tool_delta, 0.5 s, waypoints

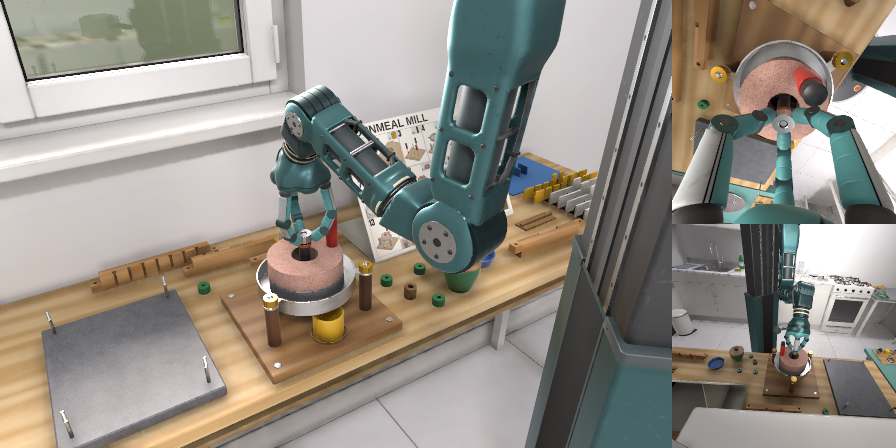R -65 465 786, 0 100 0, 41 0 -91, 23, tips 0 -20 153, 17 10 153, -17 10 153. Base. Camera 633, -1 50 87, 100 2 0

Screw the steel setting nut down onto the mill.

R500500500500499616484t500518492i481489488m520488487 B500500500
